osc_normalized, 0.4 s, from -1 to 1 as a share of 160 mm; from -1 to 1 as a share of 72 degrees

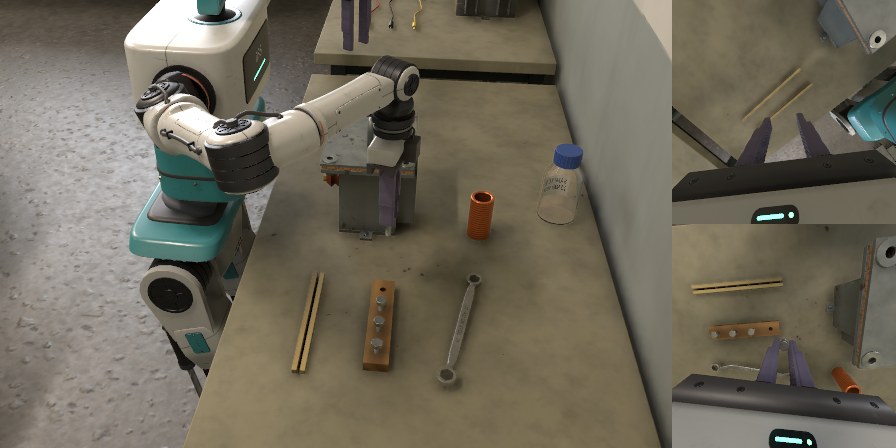R 425 -240 1047, 1 0 -100, 21 98 0, 16. L 301 325 1134, 0 0 -100, -52 -85 1, 47. Base. Camera 476 -1282 1784, -11 80 -59, 99 14 0

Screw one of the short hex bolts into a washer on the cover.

[0.025, 0.404, 0.421, -0.003, 0.003, 0.221, 1.00, 0.000, 0.000, 0.000, 0.000, 0.000, 0.000, 0.27, 0.000, 0.000, 0.000]
